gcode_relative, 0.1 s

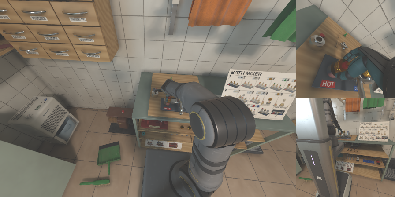R 490 73 856, -1 0 -100, 93 -37 -1, 47, tips 13 9 105, 18 69 106, 3 69 105. Base. Camera 16 166 1406, 63 6 -77, 9 -100 0

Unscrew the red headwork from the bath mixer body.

G91 G1 X0.2 Y-0.7 Z3.8 A-0.1 B-0.1 C-11.2 S47.6
